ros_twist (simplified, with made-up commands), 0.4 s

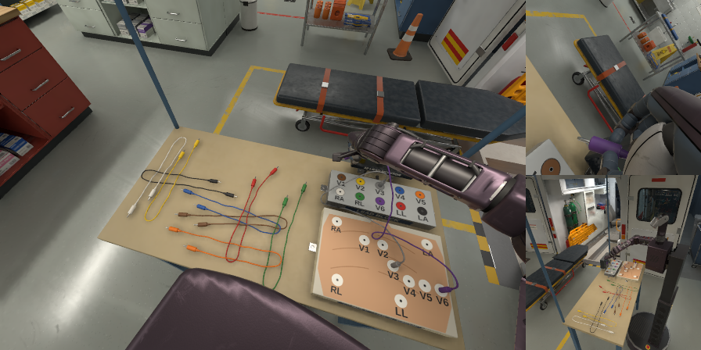R 567 7 1009, 12 -14 -98, 89 45 4, 2, tips 14 29 90, 15 48 92, 6 37 53, -9 36 47, -18 35 43. Base. Head 31 57. Camera 112 34 1496, 47 28 -84, 51 -86 0

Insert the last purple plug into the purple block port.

twist: {linear: {x: -0.020, y: -0.243, z: -0.002}, angular: {x: -1.09, y: -0.76, z: 0.53}}
gripper: {position: 0.000}
thumb: {thumb_x: 0.000, thumb_y: 0.000, thumb_z: 0.000}
index: {index_x: 0.000, index_y: 0.000, index_z: 0.000}
middle: {middle_x: 0.000, middle_y: 0.000, middle_z: 0.000}
ring: {ring_x: 0.000, ring_y: 0.000, ring_z: 0.000}
little: {little_x: 0.000, little_y: 0.000, little_z: 0.000}
cmd_vel: {linear: {x: 0.000, y: 0.000}, angular: {z: 0.000}}
head: {pan: 0.00, tilt: 0.00}
